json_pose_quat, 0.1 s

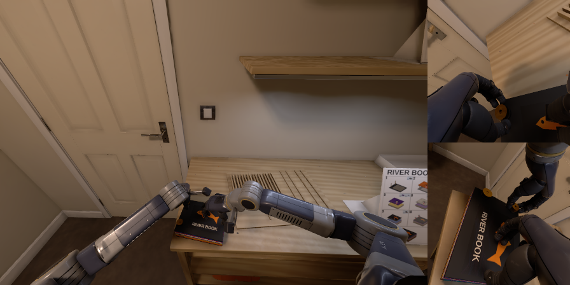R 441 -50 66, 0 0 -100, 55 83 1, 51, tips 15 14 124, 23 79 125, 6 80 125, -10 40 66, -22 39 59. L 524 65 71, -1 -1 -100, -100 -2 1, 27, tips 15 -26 124, 24 -68 125, 6 -68 125, -10 -40 66, -21 -39 60. Base. Camera 119 -9 666, 82 -9 -57, -11 -99 0
{"right": {"position": [0.441, -0.050, 0.066], "rotation": [0.002, 0.288, 0.958, 0.002], "gripper": 0.051, "thumb": [0.015, 0.014, 0.124], "index": [0.023, 0.079, 0.125], "middle": [0.006, 0.080, 0.125], "ring": [-0.010, 0.040, 0.066], "little": [-0.022, 0.039, 0.059]}, "left": {"position": [0.524, 0.065, 0.071], "rotation": [0.006, 0.715, -0.699, -0.002], "gripper": 0.027, "thumb": [0.015, -0.026, 0.124], "index": [0.024, -0.068, 0.125], "middle": [0.006, -0.068, 0.125], "ring": [-0.010, -0.040, 0.066], "little": [-0.021, -0.039, 0.060]}, "base": [0.000, 0.000, 0.000]}

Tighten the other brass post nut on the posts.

{"right": {"position": [0.441, -0.051, 0.058], "rotation": [-0.001, 0.290, 0.957, -0.001], "gripper": 0.048, "thumb": [0.016, 0.015, 0.125], "middle": [0.006, 0.079, 0.126], "little": [-0.021, 0.039, 0.059]}, "left": {"position": [0.526, 0.065, 0.070], "rotation": [0.000, 0.862, -0.507, -0.001], "gripper": 0.020, "thumb": [0.015, -0.029, 0.124], "index": [0.024, -0.065, 0.125], "middle": [0.006, -0.066, 0.125], "little": [-0.021, -0.039, 0.059]}}
